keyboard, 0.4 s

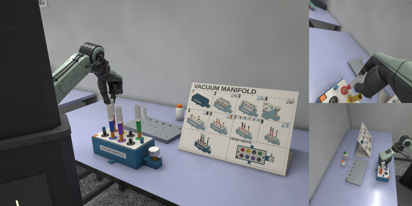R -207 324 1065, 1 100 6, 29 -6 96, 11, tips 19 35 148, 21 77 149, 8 54 76, -13 52 67. Base. Camera 545, -2 31 95, 100 6 0

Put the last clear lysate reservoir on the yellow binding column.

> r12 z10 thumb 1 -8 0 index -1 8 0 middle 0 -1 8 ring 0 -2 8
